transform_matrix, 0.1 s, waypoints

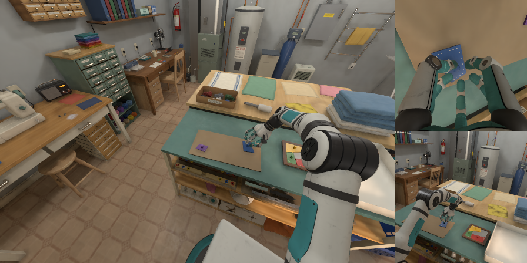R 649 246 62, -16 38 -91, 69 70 18, 34, tips 0 -25 146, 24 -8 147, 15 21 146, -15 20 147, -24 -8 147. Base. Camera 12 232 702, 59 38 -71, 54 -84 0
matrix: -0.706 0.691 -0.156 0.649 0.601 0.700 0.385 0.246 0.375 0.178 -0.910 0.062; gripper: 0.034; thumb: 0.000 -0.025 0.146; index: 0.024 -0.008 0.147; middle: 0.015 0.021 0.146; ring: -0.015 0.020 0.147; little: -0.024 -0.008 0.147
base: 0.000 0.000 0.000

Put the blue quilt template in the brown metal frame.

matrix: -0.701 0.696 -0.158 0.649 0.605 0.697 0.386 0.246 0.378 0.175 -0.909 0.059; gripper: 0.033; thumb: 0.000 -0.024 0.146; index: 0.023 -0.007 0.147; middle: 0.014 0.019 0.146; ring: -0.014 0.018 0.147; little: -0.022 -0.007 0.147
